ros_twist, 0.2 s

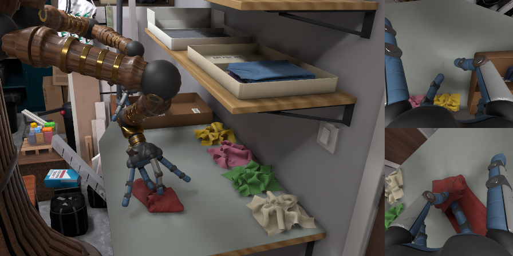R 510 -233 842, 29 -63 -72, -30 65 -70, 3, tips 0 -10 179, 127 0 173, -2 12 179, -127 0 172. L 479 262 944, 0 -1 -100, -71 71 0, 44, tips 0 31 179, 145 0 159, 0 -32 179, -146 0 157. Camera 379 -1275 1552, 21 89 -41, 98 -22 3

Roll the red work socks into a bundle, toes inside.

right_twist: {linear: {x: 0.004, y: -0.006, z: 0.005}, angular: {x: 0.00, y: 0.00, z: 0.00}}
right_gripper: {position: 0.025}
right_thumb: {thumb_x: 0.000, thumb_y: -0.078, thumb_z: 0.023}
right_index: {index_x: 0.038, index_y: 0.000, index_z: -0.034}
right_middle: {middle_x: 0.000, middle_y: 0.102, middle_z: 0.040}
right_ring: {ring_x: -0.040, ring_y: 0.000, ring_z: -0.033}
left_twist: {linear: {x: 0.000, y: 0.000, z: 0.000}, angular: {x: 0.00, y: 0.00, z: 0.00}}
left_gripper: {position: 0.044}
left_thumb: {thumb_x: 0.000, thumb_y: 0.000, thumb_z: 0.000}
left_index: {index_x: 0.000, index_y: 0.000, index_z: 0.000}
left_middle: {middle_x: 0.000, middle_y: 0.000, middle_z: 0.000}
left_ring: {ring_x: 0.000, ring_y: 0.000, ring_z: 0.000}
